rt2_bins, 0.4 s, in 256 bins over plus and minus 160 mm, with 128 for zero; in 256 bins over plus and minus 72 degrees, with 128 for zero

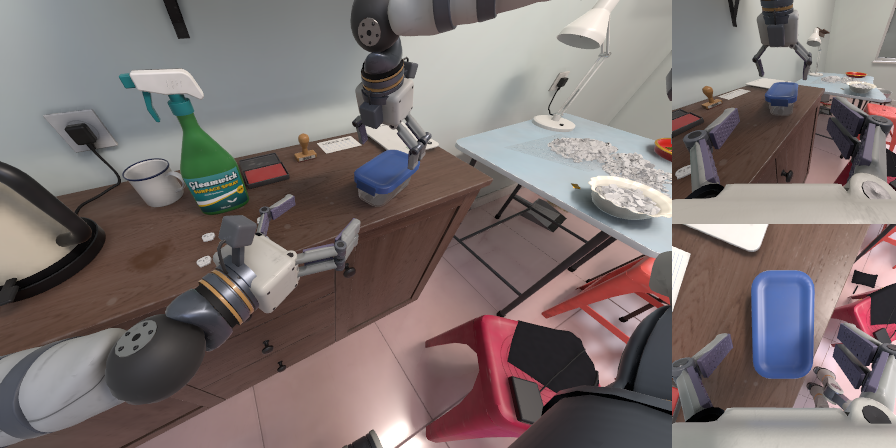R 485 -330 113, 14 -35 -93, -93 -36 0, 120. L 363 -120 114, 49 -87 -4, -87 -49 -1, 108. Camera 132 -35 348, 63 -30 -72, -44 -90 0

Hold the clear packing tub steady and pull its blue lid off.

0 128 128 128 128 128 128 0 136 83 87 127 128 148 26
